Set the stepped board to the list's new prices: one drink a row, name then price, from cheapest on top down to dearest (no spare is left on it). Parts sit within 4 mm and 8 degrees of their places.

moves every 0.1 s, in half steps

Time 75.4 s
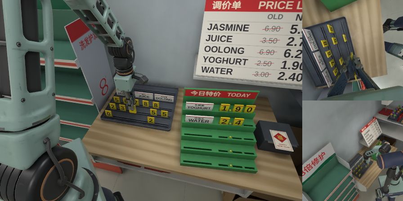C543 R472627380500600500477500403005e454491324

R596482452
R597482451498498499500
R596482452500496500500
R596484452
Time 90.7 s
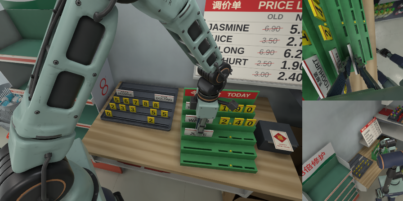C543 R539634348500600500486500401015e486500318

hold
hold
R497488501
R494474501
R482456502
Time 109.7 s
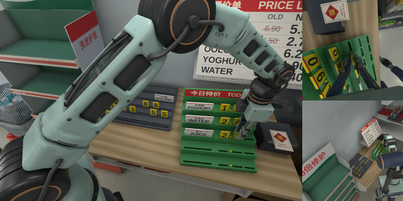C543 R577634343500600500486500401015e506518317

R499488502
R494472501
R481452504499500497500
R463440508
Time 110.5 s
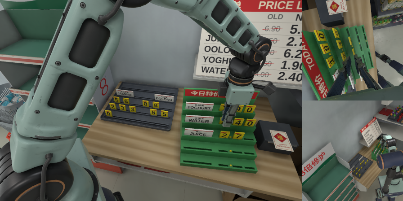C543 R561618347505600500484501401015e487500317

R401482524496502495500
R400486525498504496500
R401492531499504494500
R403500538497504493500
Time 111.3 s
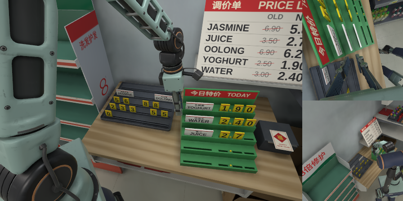C543 R518618365517599496479500402026e461491320

R455556579499504494500e484534572
R464560580501504496500e484544579
R470562574501502496500
R478562567501502496500
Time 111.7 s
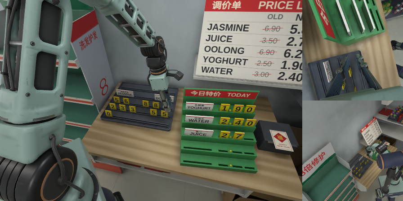C543 R510631382521598494476499403026e458500336

R482556553501500496500
R487548537
R491532520501500498500
R497516508
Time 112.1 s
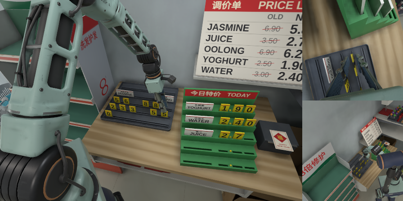C543 R507641390523597493476499403026e457508346

R501508503
R500506500
R500504500
hold
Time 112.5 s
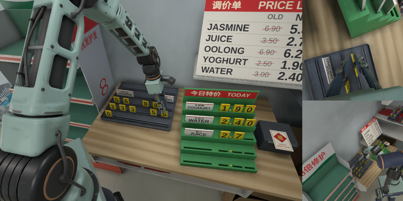C543 R506643391523597494476500403026e457509347

hold
R500508500
R500518500
R502530501
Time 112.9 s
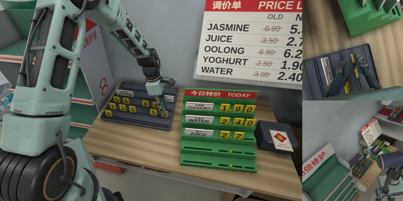C543 R506646391523597494476500403026e458510348

R502534501
R500526500
R498516499501500498474
hold
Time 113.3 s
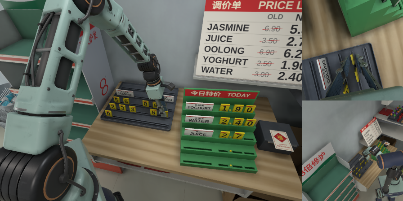C543 R506651391523597494476500403022e458514351

R500504500
hold
hold
hold
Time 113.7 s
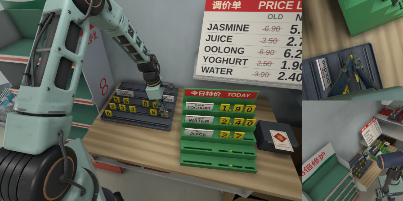C543 R507651391524597494476500403005e458514351

R500488500
R501472498
R502448490
R506428477
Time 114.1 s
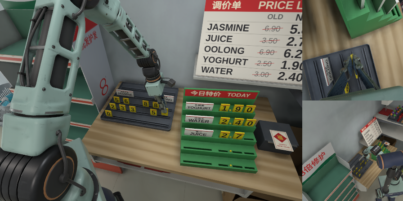C543 R507643390524597495476501403005e457510347

R511418459499498502500
R518422439e495442433
R524430424500498500500
R525440418498498499500
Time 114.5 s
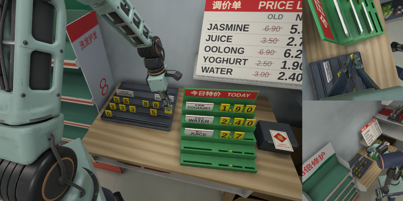C543 R511626376523597496478501403005e457497332

R530446411497498501500
R534454412497498501500
R545458414
R556464419498498499500
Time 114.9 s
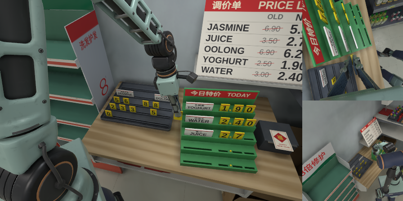C543 R519616357523597496479501402005e457488316

R572472428
R583480436498496499500
R591486446
R597494455500498500500e541512507
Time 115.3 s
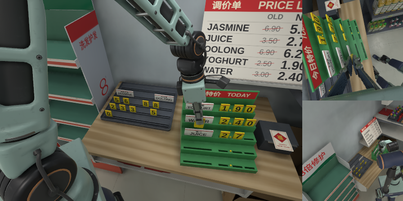C543 R538612343523597496481500402005e463487310

R601500463500498500500
R602504469498496499500
R604506472
R605508475499498497500
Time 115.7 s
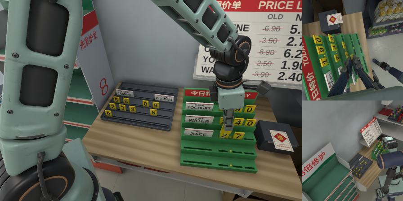C543 R560613337522597495483499401005e476493313

R602516483501496498500
R599522491
R591538505502498497500
R575550518501498496500
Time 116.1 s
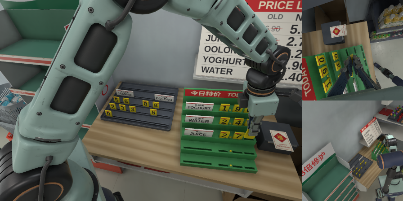C543 R581620336522597496485500401005e492503315

R548552529
R528546534501498498500e527542528
R511530527
R503514517
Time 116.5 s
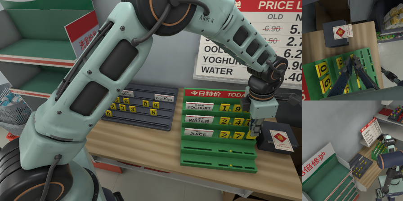C543 R587628341523597497487500401005e500513320

R500506510
R499504504
R500504500
hold
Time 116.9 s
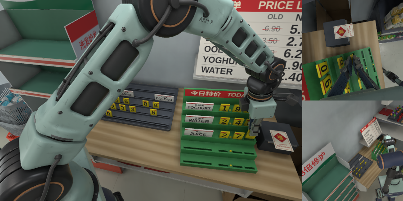C543 R587629342523597497487500401005e500513321

R500502500
hold
hold
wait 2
R501504498
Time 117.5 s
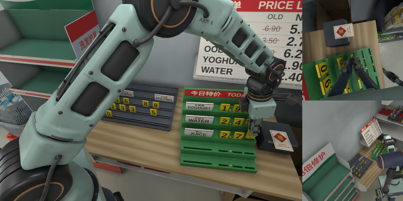C543 R587629342523597497487500401005e500514321

R501508498
R501510498
R498512499
R498512499
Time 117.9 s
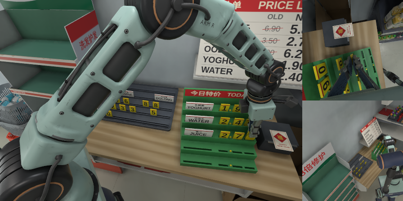C543 R587631342523597497487500401005e501514321

R499512502
R502510501
R502510501
R500506500
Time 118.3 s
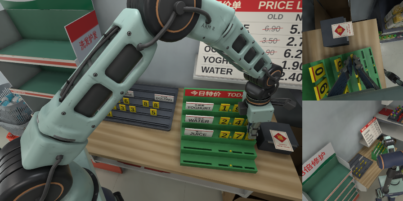C543 R587634342523597497487500401005e502516321

hold
hold
R500500500500500500510
R500500500500500500509
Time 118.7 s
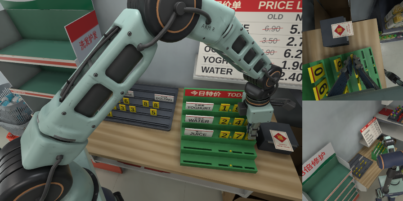C543 R587634342523597497487500401010e502516321

R500498500
hold
hold
hold
R500488500
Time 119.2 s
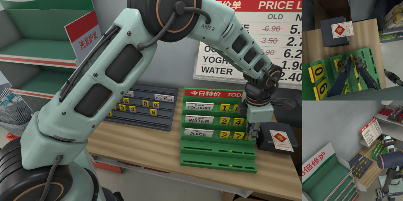C543 R587634342523597497487500401015e502516321

R497470501
R491442503
R482422505
R463412511499502502500
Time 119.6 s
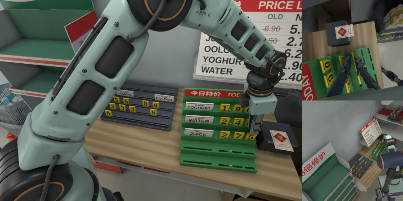C543 R585622343524597497487500401015e497509319

R441418518501502503500
R420436527501502503500
R405460532501502506511e432456499
R397478536500502507500
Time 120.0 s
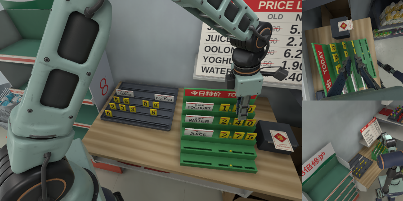C543 R569608348522598498485501401016e483498317

R396490535500502507500
R396496535
R395498539501502506500
R397500543500502507500
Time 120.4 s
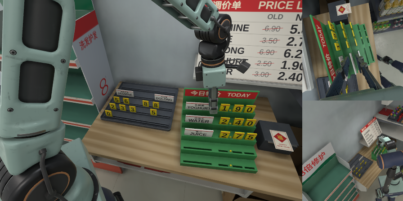C543 R546606356519598498484501401026e470491315

R399504547500502507500
R400508553500502507500
R404512555501502506500
R406516559501502506500
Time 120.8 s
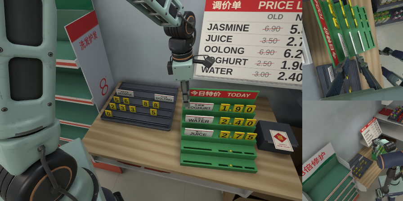C543 R524608367515599498482501402026e462489316

R411518562501502506500e475506526
R413524566500502507500e478510536
R415528570501502506500e483514539
R420530573503502507500e486518541
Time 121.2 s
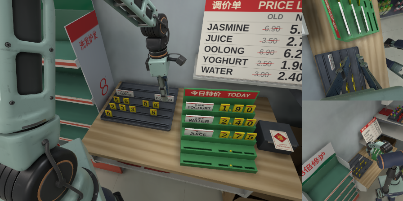C543 R505613381512599498480500402026e457491323

R423532573
R424534574501502506500
R427536574501502506500
R426536575503502507500
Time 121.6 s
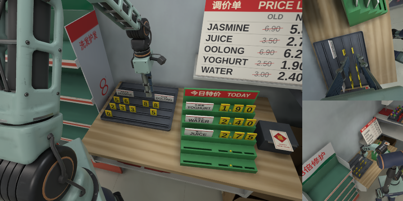C543 R488620397508600498479500402026e454497334

R425536577
R426534575502500504500
R426534575502502504500e475544551
R429534575504502505500e473546549
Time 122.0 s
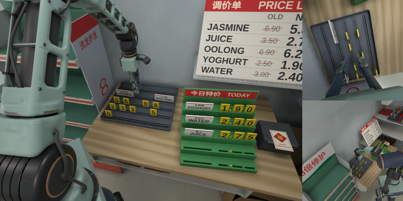C543 R472628414505600498478500403026e450507346

R426536575504502505500
R430538573502502504500
R433540568501502506500
R447538556
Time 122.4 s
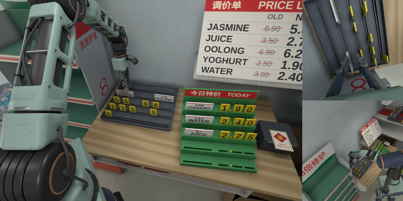C543 R456636430502600499476499403026e445519357

R462536541503500502500
R476526525503500502500
R489516512
R497508505
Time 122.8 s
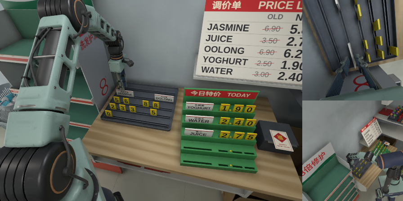C543 R450642436500600499476499403026e443527362

R499506502
R500504500
hold
hold
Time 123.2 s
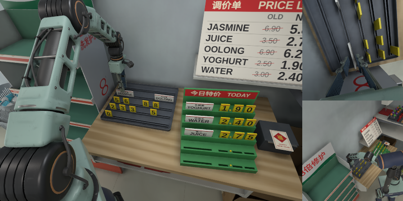C543 R450643436500600500476500403026e443527362

hold
R502508501
R503518499
R503528499
R501532498
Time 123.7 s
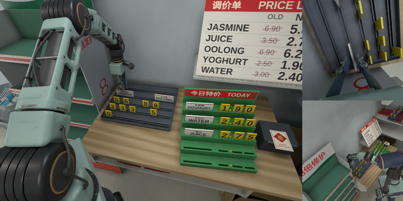C543 R451647436500600500476500403026e443529363

R501526498
R502516501500500500474
R500508500
R500504500
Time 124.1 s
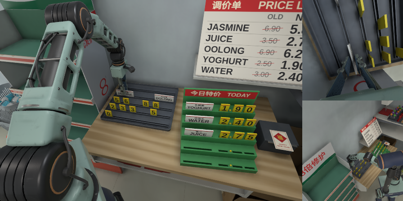C543 R451651436500600500476500403014e444531364

hold
hold
hold
R501486498
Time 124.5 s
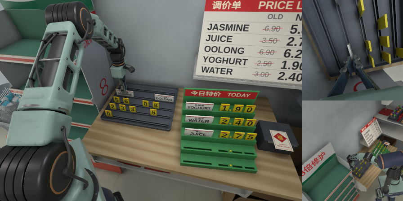C543 R451651436500600500476500403005e444531364

R501470498
R503442492
R510420482e496446468
R523414460
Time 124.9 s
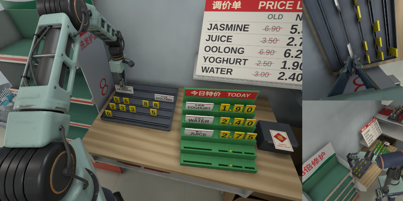C543 R452639434500600500476500403005e443523359

R534424441500498500500
R546446423
R553466410497498501500
R556482405
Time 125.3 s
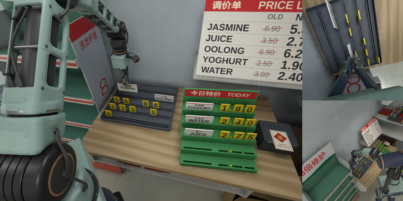C543 R461627418500600501477501403005e448507346

R557488403498496499500
R557492401e516456445
R556492402
R557492403497498501500
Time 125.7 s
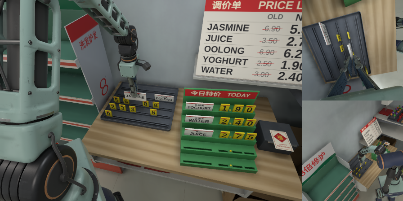C543 R473625397500600501479501402005e452496333

R560490403
R560490403498496499500
R560492403
R562494404
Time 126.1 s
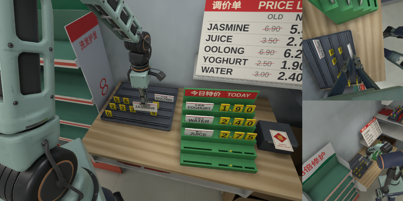C543 R486623375500600501481501402005e457490320

R564496408497498501500
R567500410e513490468
R570502413498498499500
R575506416
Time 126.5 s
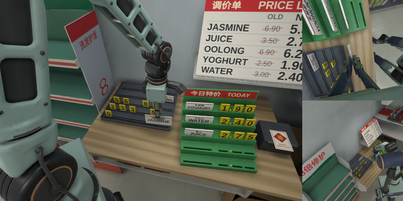C543 R499622358499600501482501402005e460487312

R581510422498498499500
R585518430498496499500
R591522439
R594530448498498499500
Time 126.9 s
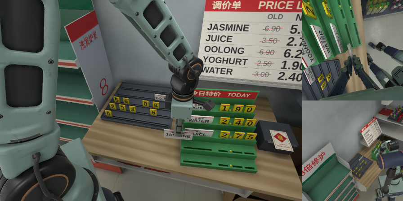C543 R519626340499600501484501401005e470489309

R589536462498498499500
R573540482
R552538502
R530528513
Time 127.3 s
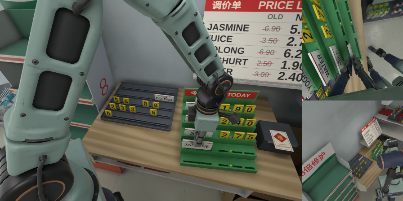C543 R535634335499600500485500401005e484497313

R513516516
R502506511
R499504504501498498500
hold
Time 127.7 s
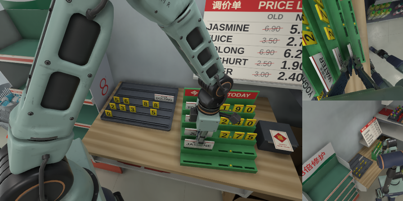C543 R537637337500600500486500401005e486499315

R500502500
hold
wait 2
R500502500
R500506500
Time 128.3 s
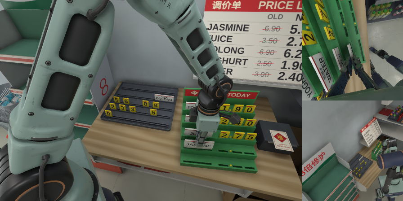C543 R537637337500600500486500401005e486499315

R500510500e502506511
R500510500
R500510500
R500510500
